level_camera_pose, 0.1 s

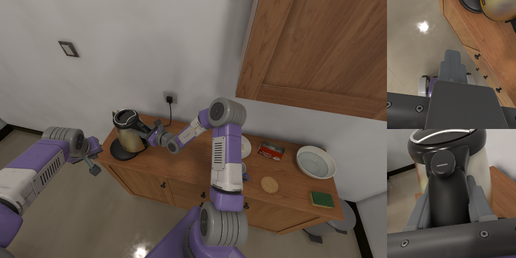R -261 682 526, -84 19 51, 52 0 86, 37. L -376 567 317, -21 92 33, 85 0 53, 0. Camera 929, 0 79 62, 100 0 0
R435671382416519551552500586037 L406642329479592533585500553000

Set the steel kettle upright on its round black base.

R424670382415515550551500586000 L406641329479592533585500553000
